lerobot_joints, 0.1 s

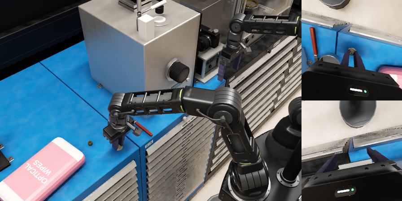R joints -25 3 -12 104 -19 78 18, 433 -198 68, 0 0 -100, 0 100 0, 110. L joints -36 20 -69 91 8 62 -33, 505 425 21, 18 0 -98, 0 100 0, 17. Torso joints 527. Camera -121 838 996, 51 -49 -70, -70 -72 -1
{"right_j1.pos": -25.0, "right_j2.pos": 3.0, "right_j3.pos": -12.2, "right_j4.pos": 104.4, "right_j5.pos": -19.3, "right_j6.pos": 78.0, "right_j7.pos": 17.8, "right_grip.pos": 100, "left_j1.pos": -35.5, "left_j2.pos": 20.0, "left_j3.pos": -69.0, "left_j4.pos": 91.3, "left_j5.pos": 7.7, "left_j6.pos": 62.1, "left_j7.pos": -33.2, "left_grip.pos": 15, "t1.pos": 526.6}

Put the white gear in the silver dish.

{"right_j1.pos": -25.0, "right_j2.pos": 3.0, "right_j3.pos": -12.2, "right_j4.pos": 104.4, "right_j5.pos": -19.3, "right_j6.pos": 78.0, "right_j7.pos": 17.8, "right_grip.pos": 100, "left_j1.pos": -35.5, "left_j2.pos": 20.1, "left_j3.pos": -69.0, "left_j4.pos": 91.3, "left_j5.pos": 7.7, "left_j6.pos": 62.1, "left_j7.pos": -33.1, "left_grip.pos": 0, "t1.pos": 526.6}
